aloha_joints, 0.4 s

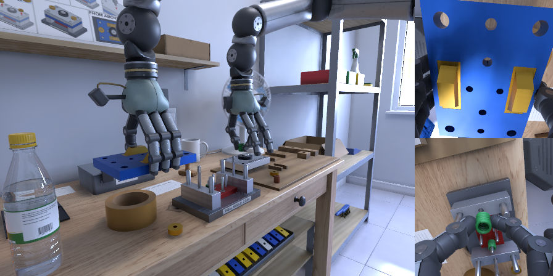R joints 107 13 -113 99 -69 14 5, 501 -32 897, -1 0 -100, -98 17 0, 12, tips 0 -16 145, 23 79 144, 0 13 146, -23 78 145. L joints 117 43 -125 108 -68 13 -28, 514 255 912, 0 -1 -100, 100 -1 0, 103, tips 0 62 145, 23 -59 147, 0 -59 147, -23 -59 147. Torso joints 695. Base. Camera 116 492 1017, 69 -70 -15, -71 -70 -2
[2.039, 0.747, -2.185, 1.891, -1.189, 0.228, -0.497, 0.82, 0.000, 0.062, 0.145, 0.023, -0.059, 0.147, 0.000, -0.059, 0.147, -0.023, -0.059, 0.147, 1.871, 0.232, -1.970, 1.736, -1.202, 0.236, 0.093, 0.09, 0.000, -0.016, 0.145, 0.023, 0.079, 0.144, 0.000, 0.013, 0.146, -0.023, 0.078, 0.145, 0.695, 0.000, 0.000, 0.000]

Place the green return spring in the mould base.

[2.044, 0.745, -2.181, 1.895, -1.194, 0.232, -0.492, 0.70, 0.000, 0.016, 0.140, 0.023, -0.031, 0.147, 0.000, -0.033, 0.147, -0.023, -0.033, 0.147, 1.801, 0.075, -1.970, 1.564, -1.187, 0.228, 0.092, 0.00, 0.000, -0.008, 0.142, 0.023, 0.078, 0.145, 0.000, 0.000, 0.141, -0.023, 0.078, 0.145, 0.695, 0.000, 0.000, 0.000]
